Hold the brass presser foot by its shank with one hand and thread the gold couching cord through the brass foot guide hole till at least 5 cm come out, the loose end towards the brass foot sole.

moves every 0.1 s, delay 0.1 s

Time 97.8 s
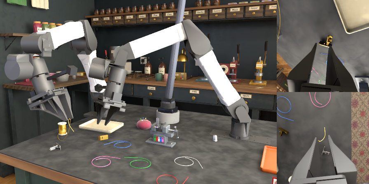C510 R451555427530594481467492406023 L468569460475595481589531534026

R508497511502501514500 L484483484472497520500
R508497511501501514500 L483481484472497520500
R508497512502501514500 L483480484472497520500
R509497513502501514500 L484479484472498520500
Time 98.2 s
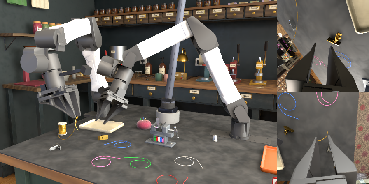C510 R456554431519597484470490405023 L467567459462583460583550524029

R509496513502501514500 L485478485472498520500
R509496514502501514500 L486477485472499521500
R509496514502501514500 L486475486472499521500
R509496515502501514500 L486473487472499521500
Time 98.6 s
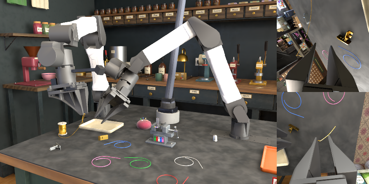C510 R460552435508599485473488405023 L466565456451565442575565510029

R509496515503501514500 L485473488472498522500
R508496515503502514500 L486474489473498522500
R507496514503502513500 L487474490475498521500
R505497514502502512500 L488473491478498519500
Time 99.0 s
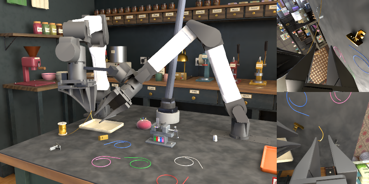C510 R465551438497599486476486404023 L465563454443542430565576492029

R502497511502502509500 L489474493482498516500
R500498509502502507500 L491475494487498514500
hold
hold
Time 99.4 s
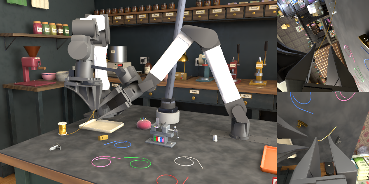C510 R467550441489599488477486404023 L462559453439522424555581479029

hold
hold
L500498499498499501500
hold
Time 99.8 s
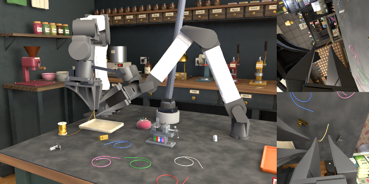C510 R466551442487599489476486404023 L462556452438519423552583479029

hold
hold
hold
hold
